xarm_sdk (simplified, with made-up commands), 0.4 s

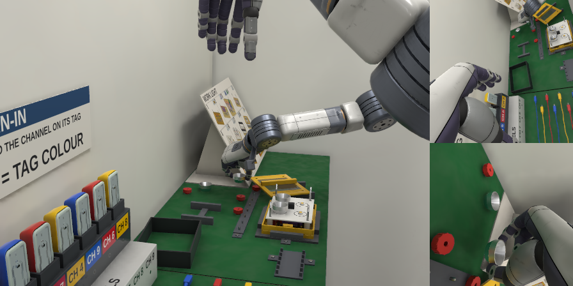R 549 -427 54, -9 -57 -82, 98 -17 1, 21, tips 15 22 124, 15 72 126, 6 44 65, -10 41 58, -22 40 53. L 441 270 479, 0 0 -100, -42 91 0, 96, tips 15 12 123, 21 -106 124, 4 -106 125, -13 -107 122, -28 -104 102. Base. Camera 307 1038 538, 20 -95 -25, -98 -22 2
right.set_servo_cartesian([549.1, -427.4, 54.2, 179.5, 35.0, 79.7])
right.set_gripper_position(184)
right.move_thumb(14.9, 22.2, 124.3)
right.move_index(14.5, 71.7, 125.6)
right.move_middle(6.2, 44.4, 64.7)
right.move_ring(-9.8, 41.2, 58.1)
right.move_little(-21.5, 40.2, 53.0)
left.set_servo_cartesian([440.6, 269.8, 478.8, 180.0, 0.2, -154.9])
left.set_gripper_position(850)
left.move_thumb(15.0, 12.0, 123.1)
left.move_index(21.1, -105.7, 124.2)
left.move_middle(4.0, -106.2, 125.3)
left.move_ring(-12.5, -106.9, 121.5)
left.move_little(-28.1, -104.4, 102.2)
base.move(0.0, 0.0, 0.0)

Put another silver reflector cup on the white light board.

right.set_servo_cartesian([515.7, -387.3, 121.6, 179.9, 35.0, 89.4])
right.set_gripper_position(52)
right.move_thumb(15.0, 29.1, 123.2)
right.move_index(15.3, 64.5, 124.5)
right.move_middle(6.2, 44.6, 64.3)
right.move_ring(-9.8, 42.2, 57.1)
right.move_little(-21.5, 41.2, 52.0)
left.set_servo_cartesian([440.4, 269.9, 478.9, 180.0, 0.2, -154.9])
base.move(0.0, 0.1, 0.0)
